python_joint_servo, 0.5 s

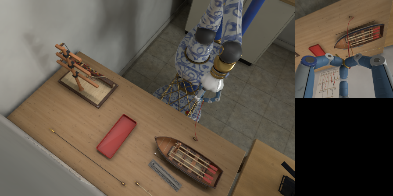R joints -15 2 11 104 -9 59 -11, 468 164 370, 29 1 -96, 73 65 23, 7, tips 0 -12 132, 10 5 131, -10 5 131. Torso joints 590. Base. Camera 964 157 1152, -42 -22 -88, -55 84 6
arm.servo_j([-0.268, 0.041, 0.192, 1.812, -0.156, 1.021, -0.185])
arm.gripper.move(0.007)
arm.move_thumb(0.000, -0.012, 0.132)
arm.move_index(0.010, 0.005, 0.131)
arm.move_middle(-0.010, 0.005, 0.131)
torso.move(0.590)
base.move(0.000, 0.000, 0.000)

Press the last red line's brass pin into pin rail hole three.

arm.servo_j([-0.139, -0.054, 0.064, 1.882, -0.060, 1.022, -0.479])
arm.gripper.move(0.000)
arm.move_index(0.003, 0.005, 0.127)
arm.move_middle(-0.003, 0.003, 0.127)
